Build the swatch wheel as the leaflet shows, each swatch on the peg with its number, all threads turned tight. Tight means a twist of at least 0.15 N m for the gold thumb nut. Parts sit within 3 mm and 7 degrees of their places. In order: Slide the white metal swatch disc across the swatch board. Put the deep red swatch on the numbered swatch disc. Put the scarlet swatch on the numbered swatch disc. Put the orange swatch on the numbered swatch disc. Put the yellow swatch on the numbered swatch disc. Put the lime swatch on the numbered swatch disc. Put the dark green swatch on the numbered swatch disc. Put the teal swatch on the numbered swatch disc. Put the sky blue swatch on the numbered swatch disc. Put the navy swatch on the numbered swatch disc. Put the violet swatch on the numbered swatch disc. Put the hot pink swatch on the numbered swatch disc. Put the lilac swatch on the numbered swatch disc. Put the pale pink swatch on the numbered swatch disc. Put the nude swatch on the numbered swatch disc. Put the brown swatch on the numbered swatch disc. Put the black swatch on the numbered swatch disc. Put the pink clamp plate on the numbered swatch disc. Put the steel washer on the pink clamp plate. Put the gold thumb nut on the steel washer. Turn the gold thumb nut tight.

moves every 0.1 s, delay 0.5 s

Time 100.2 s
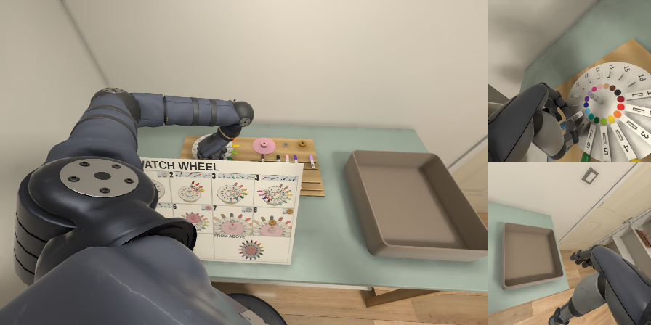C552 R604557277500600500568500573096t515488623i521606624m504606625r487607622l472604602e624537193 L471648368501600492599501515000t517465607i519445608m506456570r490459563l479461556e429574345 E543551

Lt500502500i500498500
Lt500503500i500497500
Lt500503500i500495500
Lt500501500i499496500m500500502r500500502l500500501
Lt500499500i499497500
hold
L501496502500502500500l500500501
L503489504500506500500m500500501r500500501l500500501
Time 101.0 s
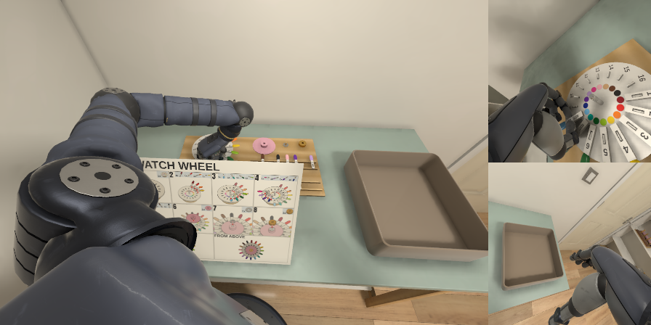C552 R604557277500600500568500573096t515488623i521606624m504606625r487607622l472604602e624537193 L471648369500600492599501515001t517466606i519444608m506456570r490459563l479461556e429574345 E543551

L508486508500516500500m500500502l500500501
L516487513500529500500l500500501
L526490513501541500500r500500501e511494506
L535494510502549500500l500500501
L541498506502552500500
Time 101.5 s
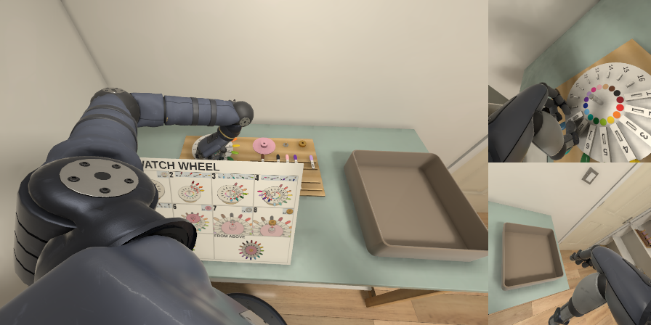C552 R604557277500600500568500573096t515488623i521606624m504606625r487607622l472604602e624537193 L471647369500600492599501514003t517466606i518440608m506456572r490459564l479461558e429574345 E543551

L544502501502553499500
L546504497502554498500e502496502
L546506494501554498500
L546508491501554498500
L545510488501554497500
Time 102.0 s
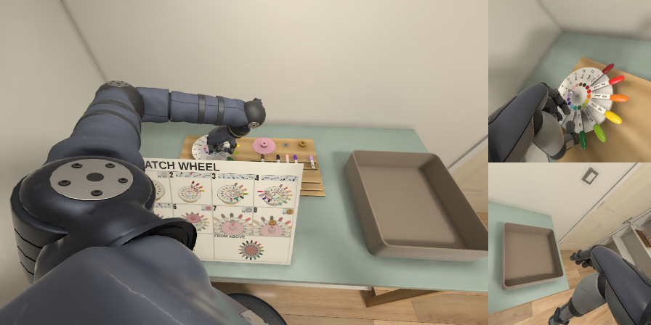C552 R604557277500600500568500573096t515488623i521606624m504606625r487607622l472604602e624537193 L482641375496600494589501454003t517466606i518439608m506456574r490459566l478461559e432571347 E543551

L544510485500554497500e496497499
L542510482499554497500e499494501
L540511480499553497500
L536511478498552498500
L531509477498548498500
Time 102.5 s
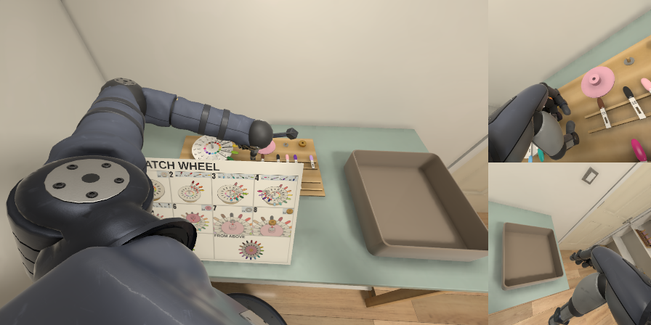C552 R604557277500600500568500573096t515488623i521606624m504606625r487607622l472604602e624537193 L505643374494600501517501401003t517466606i518439608m506456574r490459566l478461559e434571348 E543551

L523507478498541498500e520484509
L516506479499535498500
L510504484499526498500
L505504489499517499500
L501503494500508500500
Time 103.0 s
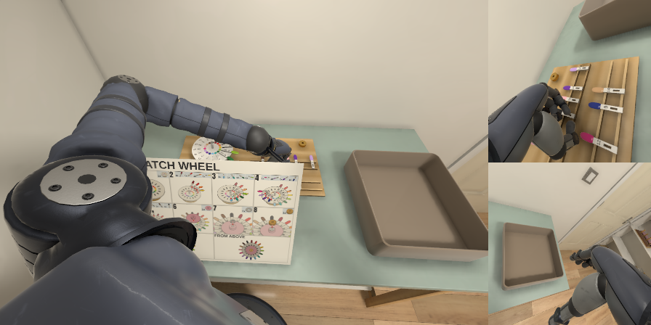C552 R604557277500600500568500573096t515488623i521606624m504606625r487607622l472604602e624537193 L530650363500600502418501443003t517466606i518439608m506456574r490459566l478461559e436569349 E543551

L500501498500502500500
hold
hold
L500506500
L500511500500499500500
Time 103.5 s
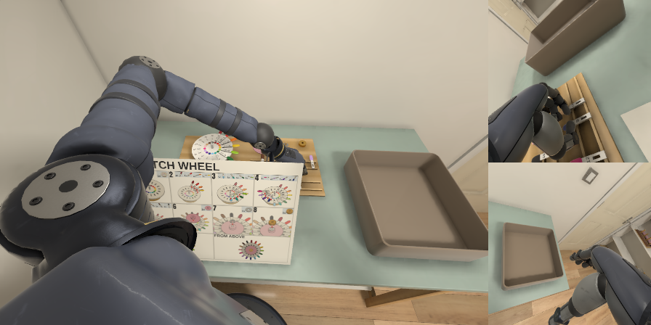C552 R604557277500600500568500573096t515488623i521606624m504606625r487607622l472604602e624537193 L538653353503600500400503498003t517466606i518439608m506456574r490459566l478461559e447561353 E543551

L500511499
L500507499
L500504500
hold
L499500500
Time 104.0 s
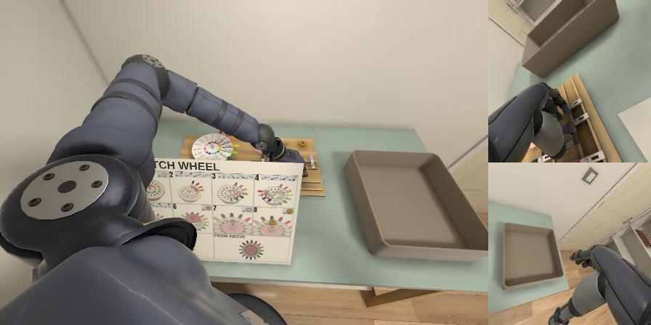C552 R604557277500600500568500573096t515488623i521606624m504606625r487607622l472604602e624537193 L538653353503600500400503500003t517466606i518439608m506456574r490459566l478461559e448561353 E543551

hold
Lt500496500i500505500
Li501505500
Li501506500
Lt500498500i501506499
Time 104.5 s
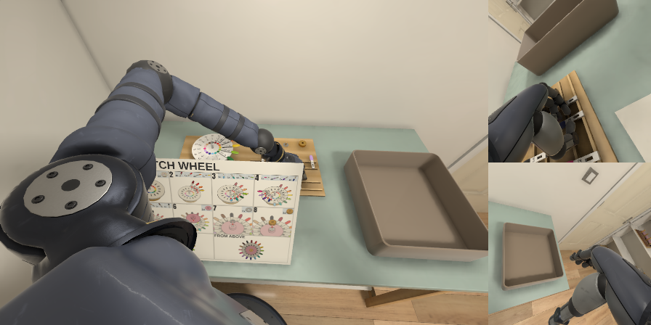C552 R604557277500600500568500573096t515488623i521606624m504606625r487607622l472604602e624537193 L538658353503600500400503499003t517466606i518439608m506456574r490459566l478461559e449563353 E543551

Lt500502499i500502498
Lt500501499m500500498r500500498l501500499
Li500501498m500500497l501500498
Lt500498499i500502500r500500497
Lm500500498l500500498
hold
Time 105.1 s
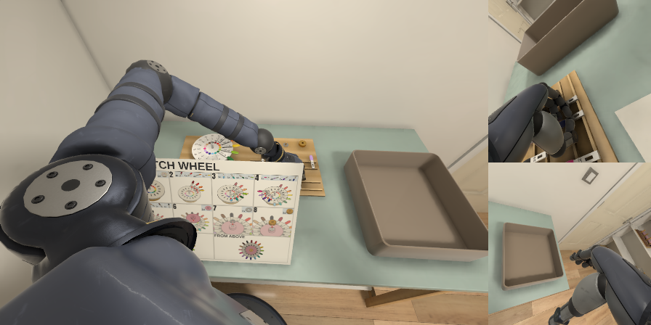C552 R604557277500600500568500573096t515488623i521606624m504606625r487607622l472604602e624537193 L538658353503600500400503499000t517464607i519444609m506456574r490459566l478461559e449563353 E543551

L500498500
L500494501500499500500t501498499
L499490502500498500500
L498491503500496500500
L496493505499492500500
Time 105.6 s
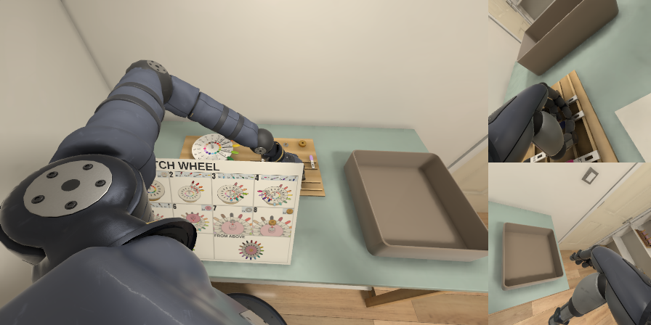C552 R604557277500600500568500573096t515488623i521606624m504606625r487607622l472604602e624537193 L538658353503600500400503499000t517465606i519445608m506456571r490459563l479461557e449563353 E543551

L494494508499488500500
L492493510500485500500
L489492512501482500500
L487490514500479500500
L482488516500475500500
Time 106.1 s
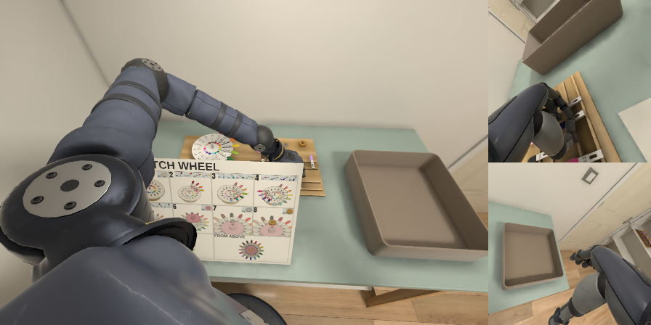C552 R604557277500600500568500573096t515488623i521606624m504606625r487607622l472604602e624537193 L538654354503600500400503496000t518465606i519445608m506456571r490459563l479461557e446562353 E543551

L477486518500470500500
L469484519500463500500e481497493
L462483519500458500500
L455482517500453500500
L448484514499450501500
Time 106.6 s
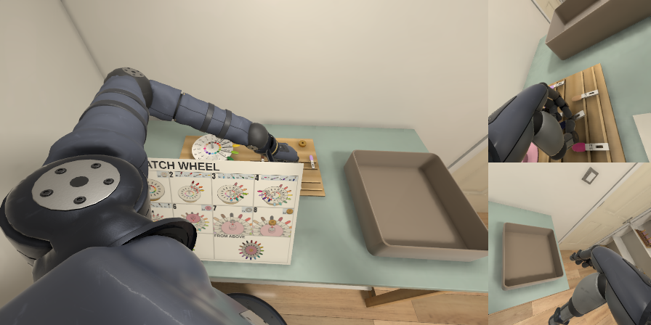C552 R604557277500600500568500573096t515488623i521606624m504606625r487607622l472604602e624537193 L533651359502600500405502469000t518465606i519445608m506456571r490459563l479461557e437566350 E543551

L444486510499449501500
L441490506499449501500
L441494503499449501500e492494496
L443499499499449501500e494496497
L448505495499449501500e497500498
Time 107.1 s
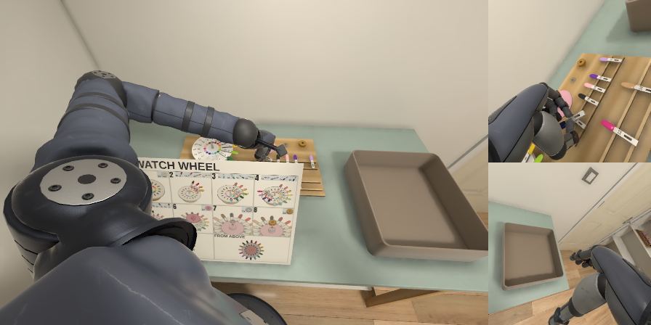C552 R604557277500600500568500573096t515488623i521606624m504606625r487607622l472604602e624537193 L517642369502600502446503416000t518465606i519445608m506456571r490459563l479461557e425565346 E543551

L454511492498451501500e501501500
L466514492498457501500
L477516492499464501500
L487517493499473500500
L494514495499483500500
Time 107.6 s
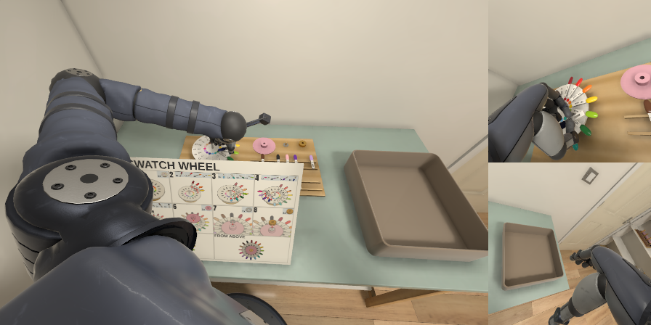C552 R604557277500600500568500573096t515488623i521606624m504606625r487607622l472604602e624537193 L482636374501600502548502412000t518465606i519445608m506456571r490459563l479461557e418562342 E543551

L498508497499492500500
hold
hold
hold
hold
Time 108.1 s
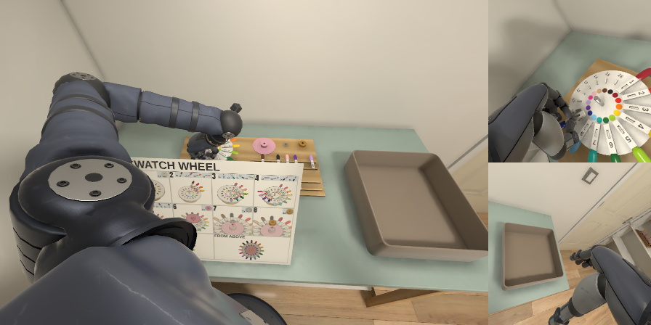C552 R604557277500600500568500573096t515488623i521606624m504606625r487607622l472604602e624537193 L465643370499600501594501465000t518465606i519445608m506456571r490459563l479461557e419565343 E543551

L501501500500502501500
L501502499500504501500
hold
L500502499
L499502500
hold
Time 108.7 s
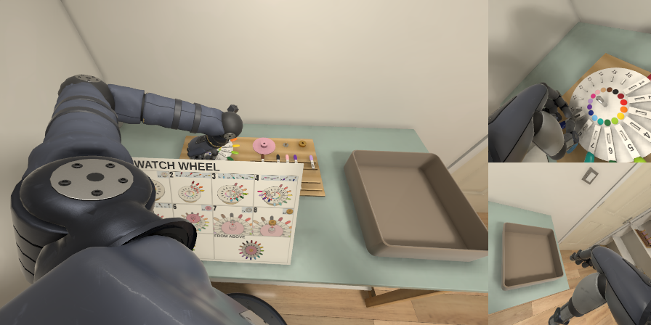C552 R604557277500600500568500573096t515488623i521606624m504606625r487607622l472604602e624537193 L464646369499600500597501475000t518465606i519445608m506456571r490459563l479461557e420566343 E543551

L498501500
L498502500
L500501500
L501501500
L502501499
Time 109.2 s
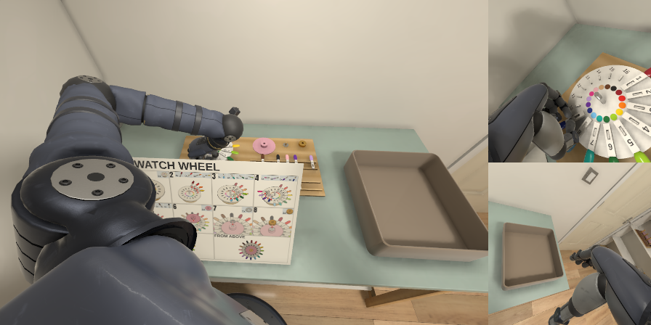C552 R604557277500600500568500573096t515488623i521606624m504606625r487607622l472604602e624537193 L465647369499600500596501472000t518465606i519445608m506456571r490459563l479461557e420566343 E543551

L502501499
L501501500
L499501502
hold
L500500502
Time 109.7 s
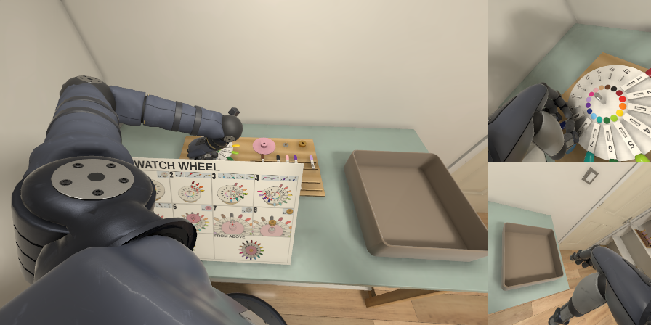C552 R604557277500600500568500573096t515488623i521606624m504606625r487607622l472604602e624537193 L464647369499600500596502472000t518465606i519445608m506456571r490459563l479461557e420566343 E543551

hold
Lt499499500
L500500500
hold
hold
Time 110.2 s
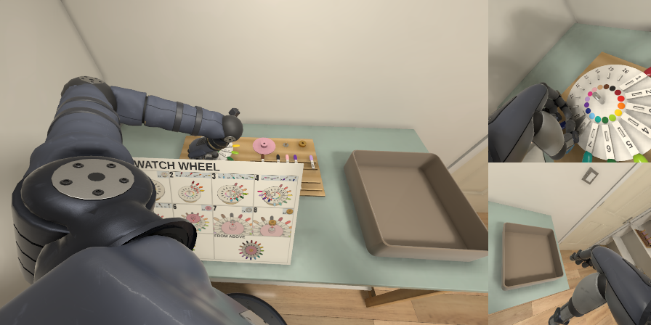C552 R604557277500600500568500573096t515488623i521606624m504606625r487607622l472604602e624537193 L464648369499600500596501472000t518465606i519445608m506456571r490459563l479461557e420566343 E543551

Lt500499500i500501500
Lt500501500i500499500
Lt501502500i500497500
Lt500504500i499496500
Lt500501500i499495500m500500501r500500501l500500501
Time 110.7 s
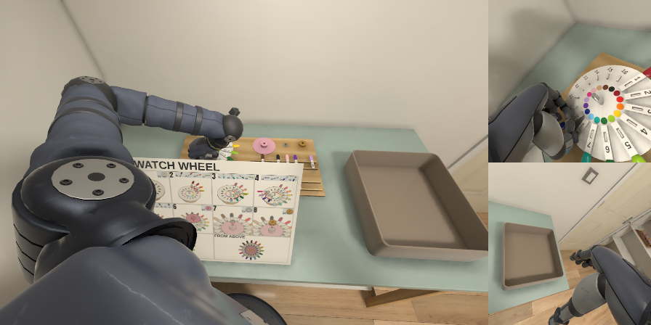C552 R604557277500600500568500573096t515488623i521606624m504606625r487607622l472604602e624537193 L465648370499600500596501472000t517465606i519445608m506456571r490459563l479461557e421567343 E543551

Lm500500502r500500502l500500502
hold
L500499500500501500500m500500502r500500502
L501493501500504500500m500500502l500500501
L505486502500510500500
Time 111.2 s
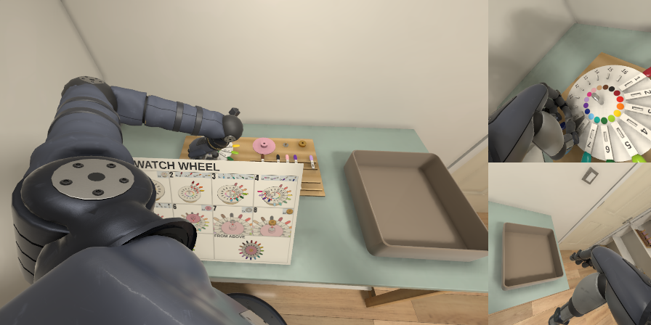C552 R604557277500600500568500573096t515488623i521606624m504606625r487607622l472604602e624537193 L464648370499600500596501472001t517466606i519444608m506456571r490459563l479461557e421567343 E543551

L517486503500522500500
L530491505500535500500
L543496506500545500500
L552499507500550500500e509501505
L556501506500552499500e509500505
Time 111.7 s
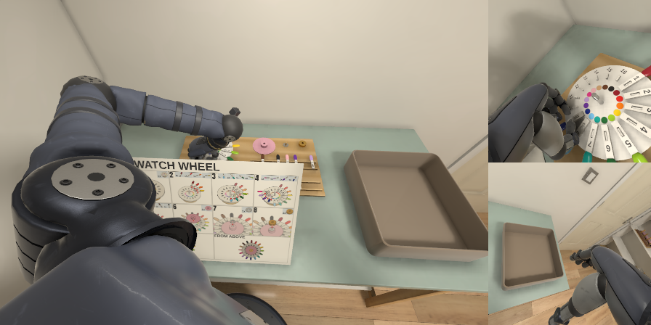C552 R604557277500600500568500573096t515488623i521606624m504606625r487607622l472604602e624537193 L465647370499600500595501469004t517467606i518439608m507456573r490460565l479461559e420566343 E543551

L558502505500553499500e508498505
L558503505500554499500
L559504506500554499500
L558506505500554499500
L557507504500552499500
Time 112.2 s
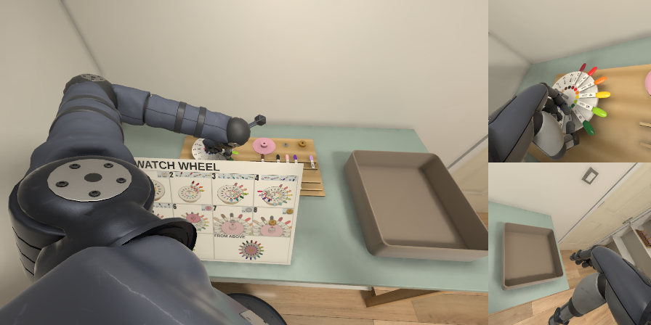C552 R604557277500600500568500573096t515488623i521606624m504606625r487607622l472604602e624537193 L483642373499600501554501416004t517467606i518439608m507456574r490459566l478461559e422566344 E543551

L549507503500544499500e525497510
L540506502500536498500e528491511
L535505502500533498500
L530505501500529499500
L525506501500524499500
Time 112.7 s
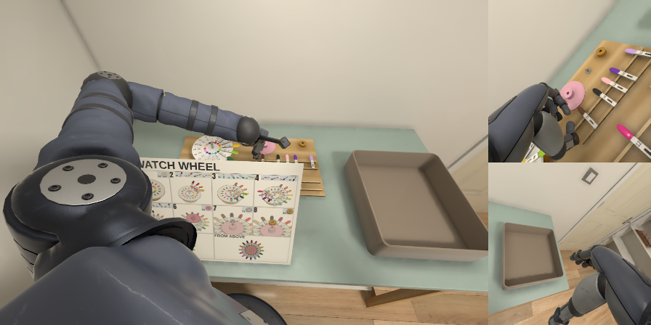C552 R604557277500600500568500573096t515488623i521606624m504606625r487607622l472604602e624537193 L515645375499600500455500411004t517467606i518439608m507456574r490459566l478461559e429566347 E543551

L522506501500522499500
L520506500500521499500
L516509498500519500500
L511511496500515500500
L506507497500508499500
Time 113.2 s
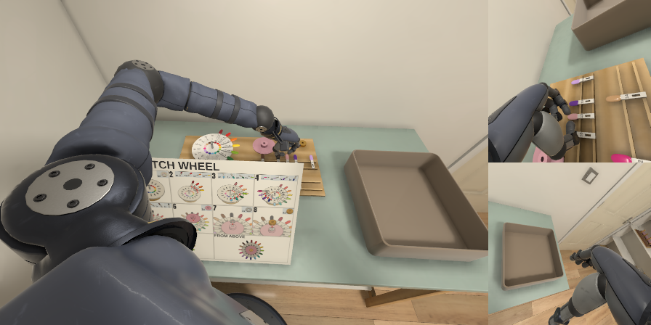C552 R604557277500600500568500573096t515488623i521606624m504606625r487607622l472604602e624537193 L538648376500600500408500462004t517467606i518439608m507456574r490459566l478461559e445563353 E543551

hold
hold
hold
L499505500501501500500
L499510500
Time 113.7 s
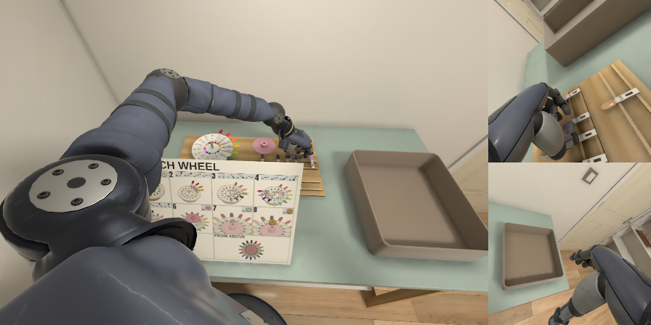C552 R604557277500600500568500573096t515488623i521606624m504606625r487607622l472604602e624537193 L547652375500600500400500495004t517467606i518439608m507456574r490459566l478461559e457569353 E543551

L500510500
L500507500
L500504499
hold
hold
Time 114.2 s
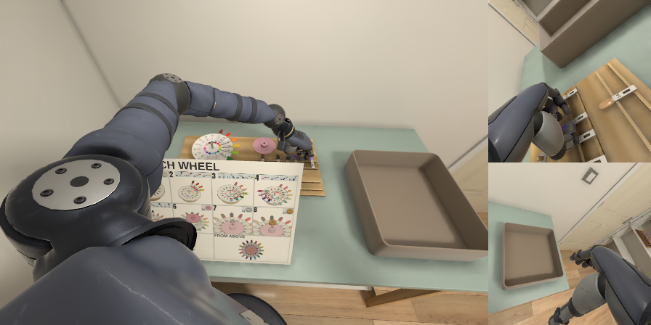C552 R604557277500600500568500573096t515488623i521606624m504606625r487607622l472604602e624537193 L548655375501600500400501500004t517467606i518439608m507456574r490459566l478461559e457570353 E543551

Lt501496500i501505500
Lt500495500i501506500
L499501500
Li501506499
Lt500501499i500502498
Lm500500498r500500499l501500499
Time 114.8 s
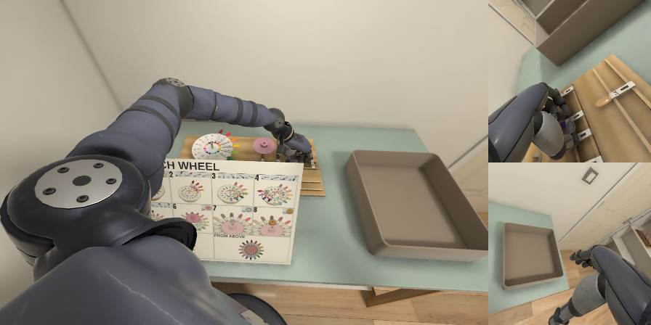C552 R604557277500600500568500573096t515488623i521606624m504606625r487607622l472604602e624537193 L548657375501600500400501500004t517467606i518439608m507456574r490459566l478461559e458573352 E543551

Lm500500497r500500498l501500498
Lr500500497
Lt500499500i500502500m500500498l500500498
L500499500
L500498500
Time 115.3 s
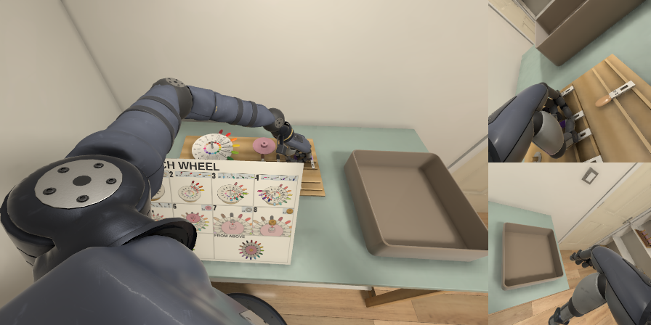C552 R604557277500600500568500573096t515488623i521606624m504606625r487607622l472604602e624537193 L548658375501600500400501500000t517464607i519445608m507456574r490459566l478461559e458573352 E543551

L500493500
L499488500t500498499
L496485501500498499500
L493485501500495499500
L489486501500492500500
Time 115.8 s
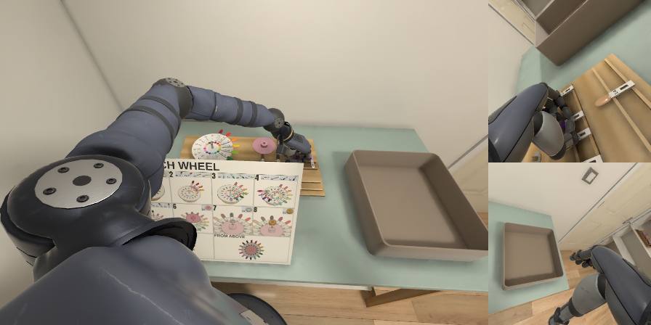C552 R604557277500600500568500573096t515488623i521606624m504606625r487607622l472604602e624537193 L548657375501600500400501500000t517465606i519445608m507456571r491460563l479461557e458573352 E543551

L486487501500490501500
L482488501500487500500
L478489500499484500500
L473490499499480500500
L470492498499476500500
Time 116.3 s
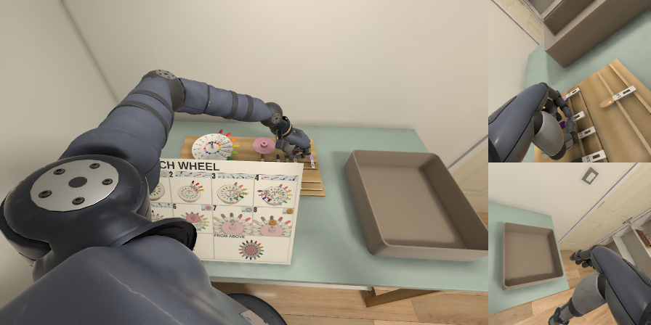C552 R604557277500600500568500573096t515488623i521606624m504606625r487607622l472604602e624537193 L546652375502600501400502496000t517465606i519445608m507456570r491460563l479461556e454568353 E543551

L464492498500470500500
L458492500500464501500
L452493500500459500500
L447495499500455500500
L444497499500452500500
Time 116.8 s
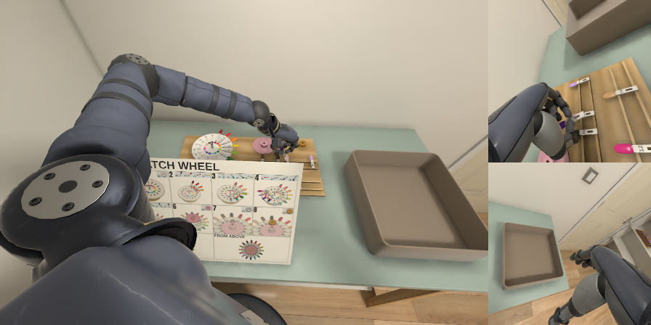C552 R604557277500600500568500573096t515488623i521606624m504606625r487607622l472604602e624537193 L535645375501600501405501469000t517465606i519445608m507456570r491460563l479461556e442560352 E543551

L443499498500451501500
L442501497499451501500
L442502498499451501500
L443504497499452501500
L446505496499455501500
